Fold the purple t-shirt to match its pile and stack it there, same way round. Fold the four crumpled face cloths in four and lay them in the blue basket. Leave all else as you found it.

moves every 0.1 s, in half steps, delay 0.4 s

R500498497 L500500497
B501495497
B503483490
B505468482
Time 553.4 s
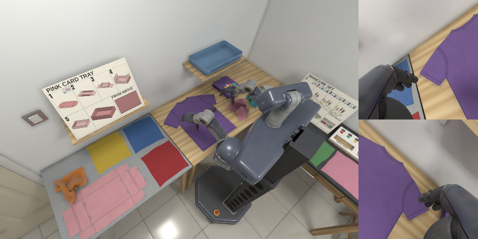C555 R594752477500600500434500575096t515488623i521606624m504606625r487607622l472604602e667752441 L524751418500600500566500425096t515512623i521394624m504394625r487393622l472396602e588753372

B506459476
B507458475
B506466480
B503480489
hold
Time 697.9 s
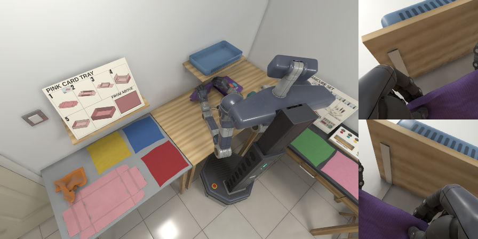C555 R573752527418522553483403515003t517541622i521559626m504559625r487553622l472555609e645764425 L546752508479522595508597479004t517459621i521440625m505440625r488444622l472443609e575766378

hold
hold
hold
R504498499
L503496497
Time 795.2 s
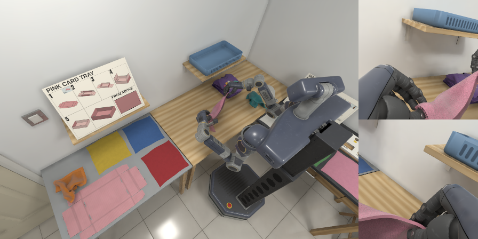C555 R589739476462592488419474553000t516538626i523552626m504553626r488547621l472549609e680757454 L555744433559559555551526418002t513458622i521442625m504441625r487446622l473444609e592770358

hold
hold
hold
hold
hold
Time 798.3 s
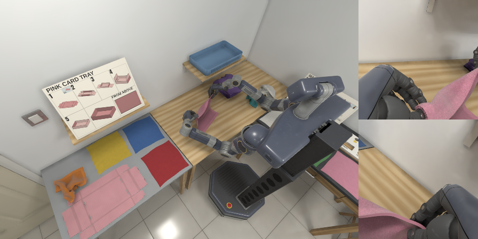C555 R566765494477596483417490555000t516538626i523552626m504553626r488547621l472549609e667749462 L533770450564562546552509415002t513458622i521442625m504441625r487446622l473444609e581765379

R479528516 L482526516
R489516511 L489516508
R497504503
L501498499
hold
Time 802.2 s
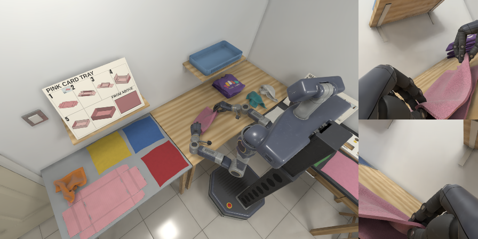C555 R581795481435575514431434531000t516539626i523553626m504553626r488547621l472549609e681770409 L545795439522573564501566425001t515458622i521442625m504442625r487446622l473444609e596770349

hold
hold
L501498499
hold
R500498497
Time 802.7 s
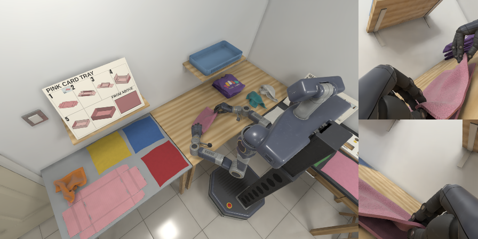C555 R582796480434574514432433529000t516539626i523553626m504553626r488547621l472549609e680770408 L545796439522573565499567426001t515458622i521442625m504442625r487446622l473444609e596770348

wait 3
R503504500 L501504499
R503508503 L500510497
R501510504 L497512497
R499510504 L497512497
R497502503t500516494i497491496m500497497r500503501l499504500 L500504500t501493498i500506498m500502499r500499500l500498500
R499494501t499508497i498496498m500499498r500505501l500505500 L500494503t501503500i500500499m500498500r500494500l499494500
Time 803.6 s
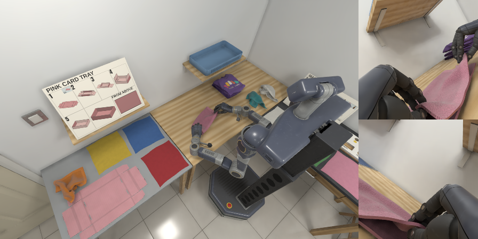C555 R582797480434574514432433530000t516539626i523553626m504553626r488547621l472549609e681770408 L546797439522573565499567426001t515458622i521442625m504442625r487446622l473444609e596770348

R497488500t499493499i499509499m500509499r500512500l500514500 L501490504t500513502i500493500m500493501r500493499l501492500
R497490500t500487499i499514500m500512499r500515500l500516500 L501490504t500515502i500493500m500492501r500492499l500492500
Rt500486499i499517500m500514500r500513500l500512500 Lt500513502i500493501r500492500l500492500
Rt500492499i499508499m500507500r500509500l500508500 L501496499t500505501i500497501m500498500
R510498496t500498500i500500499m500501500 L501498487t500501500
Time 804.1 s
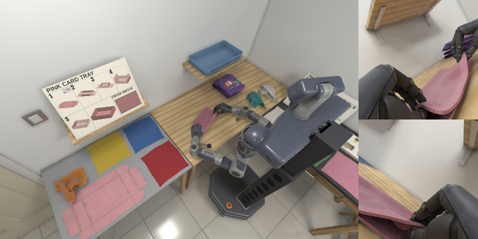C555 R581797482434574514432433529001t515539625i522555626m504555625r488552622l472554609e681770410 L545798439522573565499567425007t515462623i521440625m504439625r487441622l472439609e596770349

R520496492 L501498479i500501500r500499500
R523496489 L500498475
R523498489t500501500 L501498473
R524498490 L501498476
R524498490 L501498476
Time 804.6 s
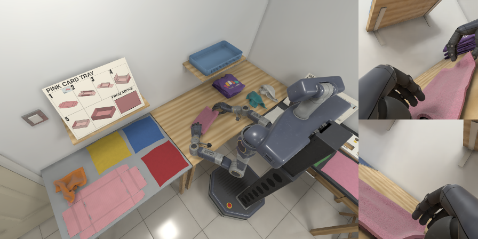C555 R582796481434574514432433530024t515527624i521567625m504566625r487566622l472568609e680770407 L545797437522573565499567426024t515473625i521434626m504434625r487434622l472432609e596770348

R524498490 L501498476
R523496492t500497500i500502500m500503500r500502500l500502500 L501496476t500502500i500497500m500498500r500497500l500498500
R518486490 L501486479
R517476492t500495500i500505500m500505500r500504500l500504500 L501476482t500503500i500496500m500496500r500497500l500497500
R516470493r500504500l500504500 L500470483t500504500i500497500m500496500r500497500l500496500
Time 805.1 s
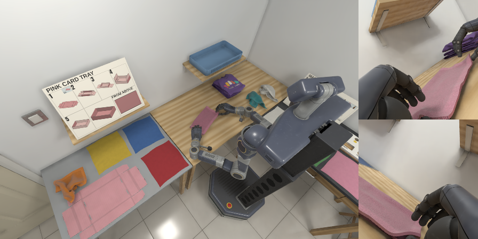C555 R588796479434574514432433529023t515528624i521566625m504566625r487566622l472568609e677769399 L545797431522573565499567426023t515472624i521434626m504434625r487434622l472432609e598769345

R514472492r500503500 L501470484t500503500
R510482496e489496486 L501482490
R504494499e492498494 L501494496
hold
hold
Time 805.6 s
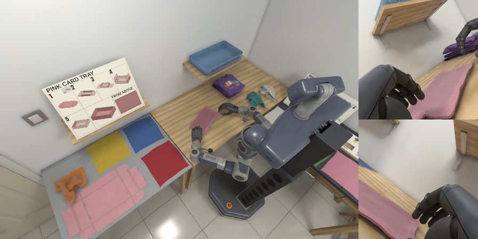C555 R593791476434574514432433529033t515523624i521571625m504571625r487571622l472573609e675768394 L545791426521573565499567426031t515476624i521430626m504430625r487430622l472428609e599769343

hold
hold
R528488514496506496500t500499500m500501500 L511492523493506504500i500499500
R557478531493512493500i500501500r500501500l500501500 L521486547483514508500t500501500r500499500
R568476540492514492500 L525482557479518510500
R566476541492514489500t500498500i500502500m500501500r500502500l500502500 L525480557479518510500m500499500l500499500
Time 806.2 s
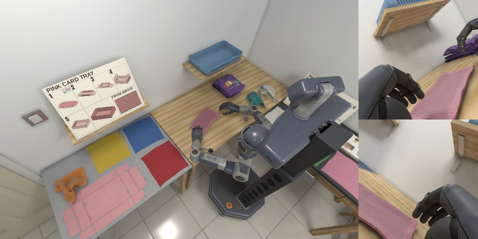C555 R593790476434574514432433529033t515523624i521571625m504571625r487572622l472574609e674767393 L545790425522573565499567426033t515477624i521430626m504429625r487429622l472426609e599769343

R566474538492514489500 L525480557480518508500
R565474537493514490500m500502500 L524482555480518508500t500501500i500499500
R566476538493514490500i500501500r500501500 L525482554479518510500
R566476538492514489500t500499500i500501500r500501500l501501500 L525482554479516510500r500499500l500499500
R566476538492514489500i500501500m500501500r500501500 L525482557480516508500e483488574
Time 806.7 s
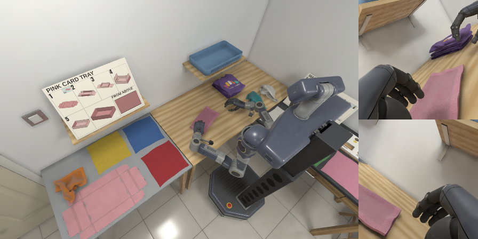C555 R608784485442580516431441541036t515521624i521573625m504572625r487573622l472575609e673768395 L550787438524584549483553417034t515478624i521429626m504428625r487428622l472426609e594770354

R565476537493514490500t500498500i500501500m500501500r500502500l500502500 L525486557482518510500t500501500i500499500m500499500
R565476537493514490500i500501500r500501500 L531498559482516513500
R559476534492514492500 L537510562480512514500r500499500l500499500
R538484521494508494500 L540516565483510514500
L540518565483510514500t501501500i500499500m500499500r500499500l500499500
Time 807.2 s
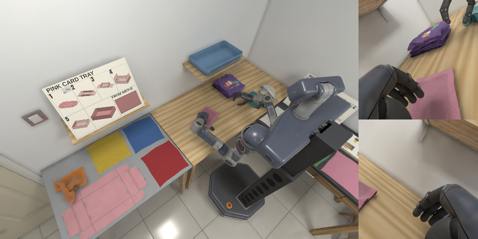C555 R627778496452586516432452555039t515520624i521574625m504574625r487575622l473576609e676769403 L557783453523593528465534413036t515479624i521428626m504428626r487427622l472425609e588767373

L540518565483510514500
L540518565484510516500t500502500m500499500r500499500l500499500
L538518566484510516500
L538518566483512514500i500499500m500499500r500499500l500499500
L540518565482510516500t500501500
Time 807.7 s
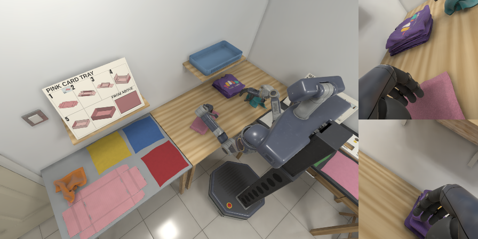C555 R637774502458589516434458562041t515519624i521575625m504575625r487575622l472578609e679770409 L568787472511599506451511414039t515480624i521426626m504426626r487426622l472424609e587762387

L537518559484510516500
L523518537492506508500
L507518510
L499522496
L500524494
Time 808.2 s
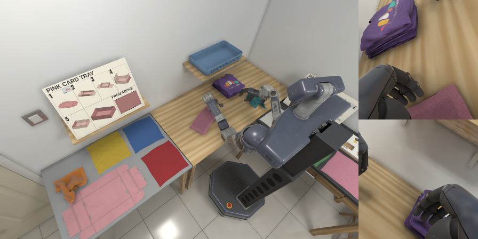C555 R637775502458589516434458562041t515519624i521575625m504575625r487575622l472578609e679770409 L577792488498599490443490418041t515481624i521425626m504425626r487425622l472423609e585750404

L500522497
L500520497
hold
L500502497
hold
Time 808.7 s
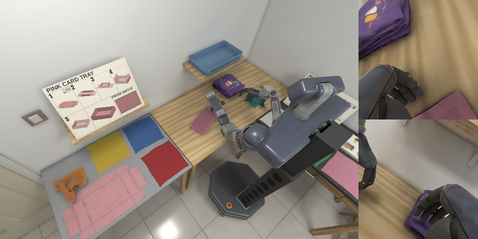C555 R637774502458589516434458562041t515519624i521575625m504575625r487575622l472578609e679770409 L579798491495599488442487420041t515481624i521425626m504425626r487425622l472423609e585749405

hold
L499500496t500497500i500503500m500501500r500507500l500507500
L497502494t501492499i500505499m500503499
L496502493499500501500t500499500i500502500m500501500r500505500l500505500
L496500493t500494499i500503499m500503499r500503500l501503500
L497500494497500503500t500491498i500505499m500503499r500502500
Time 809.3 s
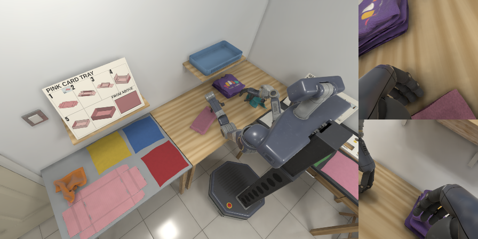C555 R637775502458589516434458562041t515519624i521575625m504575625r487575622l472578609e679770409 L578801491495599488442487420041t515481624i521426626m504425626r487426622l472424609e585749404

L497500494497500503500t501490498m500504499
L499498493496500501500t501488498i500507499m500504500r500502500l500501500
L497498494t501489498i500506499m500504500r500502500l500502500
L497498494t501491498i500506499m500504500r500503500l500503500
L497498494503500500500t500493498i499506499m500505499r500504500l500504500
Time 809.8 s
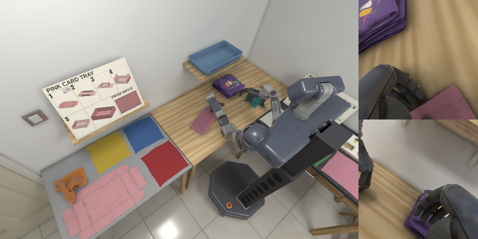C555 R637775502458589516434458562041t515519624i521575625m504575625r487575622l472578609e679770409 L577801489494599485442484420023t516470622i521433624m504430624r487433622l473431609e585749404

L497496492510500493500t500494498r500504500l500504500
L497494492518500487500t500495499i500504500m500504500l500504500
L496494493524500484500i500503500r500503500e508522475
L496496493525500483500t500496499i500503499m500503500r500503500l500503500
L497496494516500487500t500496499i500504499m500503500r500503500l500503500
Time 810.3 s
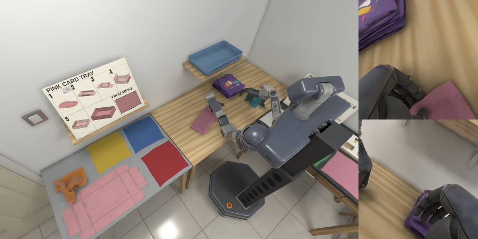C555 R637775502458589516434458562041t515519624i521575625m504575625r487575622l472578609e679770409 L577801488495599488442487420006t516460620i520441623m504436624r487437622l473435609e585751403

Lt500498500i500503500r500503500
Lt500500501i500502500l500502500
Lt500502501r500502500l500502500
Lr500502500l500502500
Lt500495499i500505499m500502500r500502500
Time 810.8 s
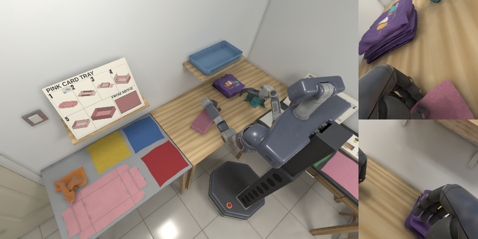C555 R637774502458589516434458562041t515519624i521575625m504575625r487575622l472578609e679770409 L576800488507600503442507419002t516458621i521442624m504440624r487441622l472440609e586755398

L499496496t501492497i500506498m501503499
L494482492503500500500l500501500
L490466484506500497500t500492497i500506498m500503499r500502500
L487458479507500496500m500502500l500501500
L486456477507498496500
L484458476506498494500t500492497i499507498l500501500
L482460473507500493500m500502500l500501500
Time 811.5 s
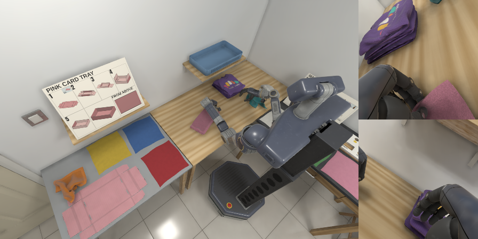C555 R637775502458589516434458562041t515519624i521575625m504575625r487575622l472578609e679770409 L575796487508600505442509419000t516458621i521443624m504443623r487445622l472443609e586756396

L480462472508500494500
L480466472508498494500t501491497i500507498r500501500l500501500
L479468470510498493500i500508498
L479468467510500493500t501490497m500502499l500501500
L477472466510500493500r500501500l500501500
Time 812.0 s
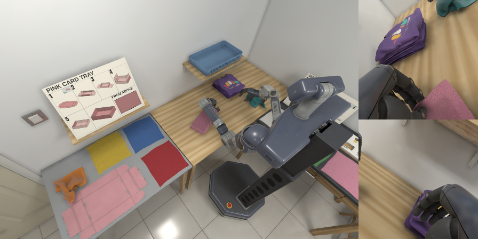C555 R637775502458589516434458562041t515519624i521575625m504575625r487575622l472578609e679770409 L571786481512599512443516420000t516458622i521443625m504444624r487446622l472444609e586758392

L477478469508498492500t501489496i499508497m500503499r500501500l500502500
L486488477i499509497r500502500
L497494492501500499500
hold
Lm500503499
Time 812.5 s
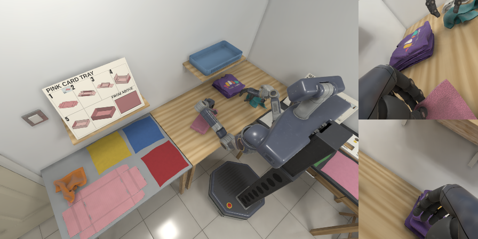C555 R637775502458589516434458562041t515519624i521575625m504575625r487575622l472578609e679770409 L566778473518596521445527421000t516458622i521443625m504444624r487447622l472445609e585761388

Lt501489496
L500500497
Li500510497
Lt501488496l500501500
Lr500501500
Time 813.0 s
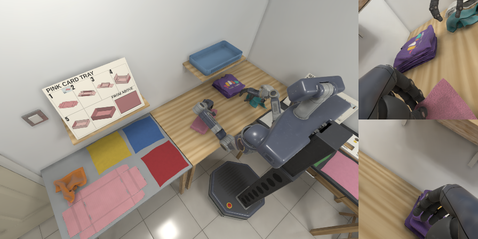C555 R637775502458589516434458562041t515519624i521575625m504575625r487575622l472578609e679770409 L565777472519596522446529421000t516458622i521444625m504445624r487449622l472447609e585761388

Li499510496m500503499
Lt500487495m500504499
Lr500501500l500501500
Li499511496
hold
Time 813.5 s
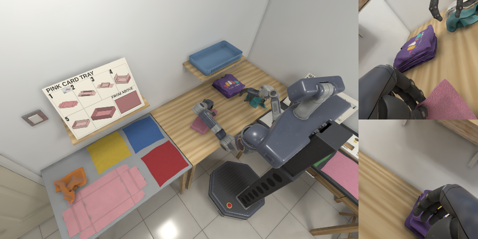C555 R637775502458589516434458562041t515519624i521575625m504575625r487575622l472578609e679770409 L565777472519596522446529421000t516458623i522444626m504445625r487449622l472448609e585761388

hold
hold
L489492483506500497500
L479486467510500493500
L475488460511498492500
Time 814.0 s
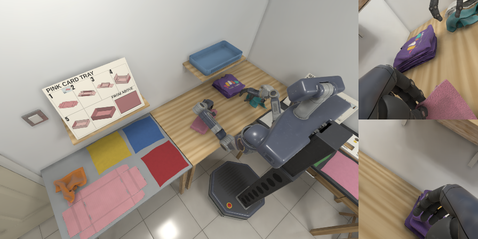C555 R637775502458589516434458562041t515519624i521575625m504575625r487575622l472578609e679770409 L565777472519596522446529421000t516458623i522444626m504446625r487450622l472448609e585761388

L473490462513498493500
L472496460511498494500
L475500460510500493500
L476504462511500492500e500504492
L475506463511498492500
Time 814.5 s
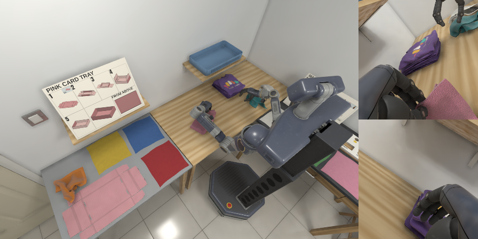C555 R637774502458589516434458562041t515519624i521575625m504575625r487575622l472578609e679770409 L559774464524592531449540424000t516457623i522444626m504446625r487450622l472448609e584763384

L476512465510498493500
L476516465510500493500
L477518466510500493500
L477522466510498493500
L479526467510498493500
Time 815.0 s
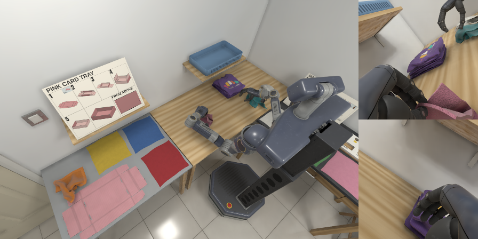C555 R637775502458589516434458562041t515519624i521575625m504575625r487575622l472578609e679770409 L552776455530586541453551428000t516457623i522444626m504446625r487450622l472448609e584765380

L480528469508500494500
L482530470508500494500
L482532473508498494500m501504498
L484536476507498496500
L486538477506500497500
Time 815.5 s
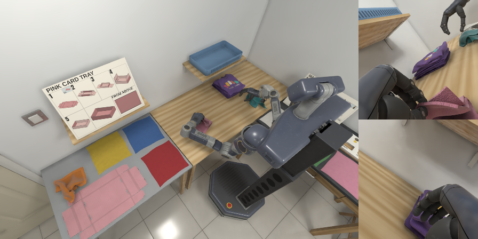C555 R637774502458589516434458562041t515519624i521575625m504575625r487575622l472578609e679770409 L546783446535580549457560432000t516457623i522444626m504446625r487450622l472448609e583766376

L487536479506500497500
L489534483506500497500
L494522489
hold
hold
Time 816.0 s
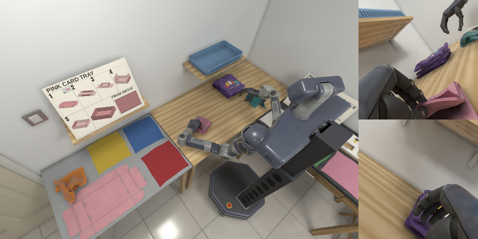C555 R637774502458589516434458562041t515519624i521575625m504575625r487575622l472578609e679770409 L542793441538575554461566436000t516457623i522444626m504446625r487450622l472448609e580766375

hold
R490502493501494499500 L500502497
R479504490501488499500t500499500i500501500m500501500r500501500 L499506496
R472504486503484500500 L497508494
R469504483503482500500l500501500 L499506496
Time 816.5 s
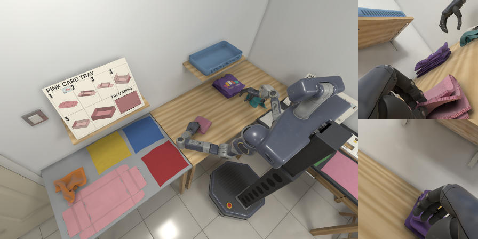C555 R637775502458589516434458562041t515519624i521575625m504575625r487575622l472578609e679770409 L541795440538574555461567437000t516457623i522444626m504446625r487450622l472448609e579766375

R466506483503482497500 L501498499t500492497i499508497m500502499r500498500l500498500
R465508482503480497500t500499500i500501500m500501500r500501500l500501500 L501492501t499501500i499502499m500498500r500493500l499494500
R462508479503478497500 L503490503t499514501i499491499m500489500r500487500l501488500
R459508479501476499500l500501500 L504490504t499516501i500490499m500488500r501490500l501489500
R456508479503474500500 Lt499515501i500490499m500490500r500492500l500491500
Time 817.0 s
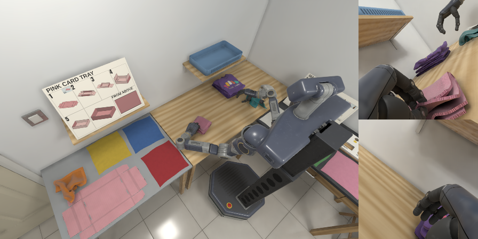C555 R629776498457590511425458551043t515518624i521576625m504576625r487576622l472578609e680770411 L541796439538574555461567437000t516457623i522444626m504446625r487450622l472448609e579766375

R455508477504474499500t500499500i500501500m500501500r500501500l500501500 L501498499t500506500i500496500m500496500r500494500l500493500
R452508475504474499500 L497498492t500501500
R449508475503472497500t500498500i500501500m500501500r500501500l500501500e516496535 L493498484i500501501m500501500
R451508476503472497500e516494541 L490498482
R451510476504472499500i500501500m500501500r500501500l500502500e511494542 L492498483t500496500i500499500r500504500l500504500
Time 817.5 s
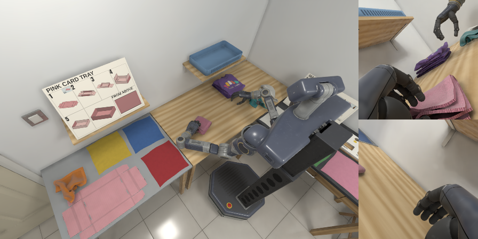C555 R616779492458590503414458529045t515517624i521577625m504577625r487577622l472579609e682770416 L541794440538574555461567437025t515473624i521433625m504433625r487435622l472433609e579766375

R448510473504472499500 L493498484t500499500i500501500r500500499l500501500
R448510473503472497500t501499500i500502500m500501500r500502500 L492498483r500499500l500499500
R448510473504470499500i500501500r500501500 L492496483i500501500l500498500
R446510475504470499500t500499500i500501500m500501500r500501500 L492494483t500504500i500497500m500497500r500496500l500496500
R448508476504472499500 L490484484i500497500
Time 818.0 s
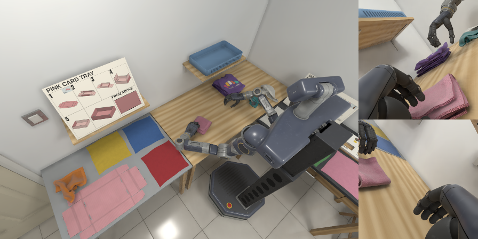C555 R602782485460592495408460503048t514515624i521578625m504578625r487579622l472581609e685768427 L539794436538574555461567437022t515471624i521434625m504434625r487435621l472434609e578766375

R449508475504472499500t500499500i500501500m500501500r500501500l500501500 L493474484t500505500i500496500m500496500r500496500l500496500
R449508475503472497500m500501500 L493468484i500497500m500497500r500497500l500497500
R451508476503472497500t500498500i500501500m500501500r500502500l501502500 L494468486500498500500
R452508475504474499500r500501500 L500470483499486499500
R453508476504474499500i500501500m500501500r500501500 L508476480494476497500t500501500i500499500m500499500r500499500l500499500
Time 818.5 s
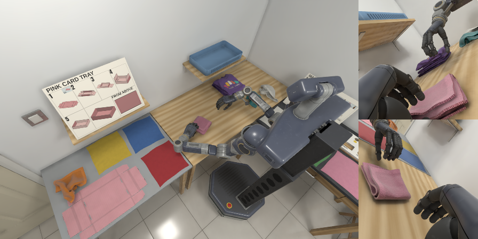C555 R587785478465593487410463476050t515514624i521579625m504579625r487580622l472582609e682764441 L536790432538574555461567437030t515476624i521431625m504431625r487430621l472428609e576765375

R456508476504476499500 L511476477493470496500
R459506479504476499500i500501500m500501500r500501500 L511476477493468496500
R460506480503478500500 L513476479493470496500
R462506482501480499500t500499500i500501500m500501500l500501500 L511476480493470496500i500499500l500499500
R465508482501480499500 L510478479494470494500
